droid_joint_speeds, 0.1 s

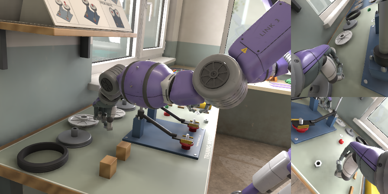R joints -12 40 -4 119 25 -42 10, 305 -263 17, 0 0 -100, 97 26 0, 7, tips 18 31 106, 18 62 108, 6 45 64, -10 43 57. L joints 52 15 -30 63 47 -53 -34, 568 95 18, 0 0 -100, -71 71 0, 7, tips 18 -31 107, 18 -61 109, 6 -44 67, -10 -41 60. Torso joints 472. Base. Camera 231 756 349, 29 -92 -27, -94 -33 10

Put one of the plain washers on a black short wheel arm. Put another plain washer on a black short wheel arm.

[-0.04, 0.08, 0.06, 0.17, 0.05, -0.11, 0.04, 1.00, 0.000, 0.000, 0.000, 0.000, 0.000, 0.000, 0.000, 0.000, 0.000, 0.000, 0.000, 0.000, -0.01, 0.06, 0.01, 0.24, -0.05, -0.16, 0.16, 0.97, 0.000, 0.000, 0.000, 0.000, 0.000, 0.000, 0.000, 0.000, 0.000, 0.000, 0.000, 0.000, 0.000, 0.000, 0.000, 0.00]
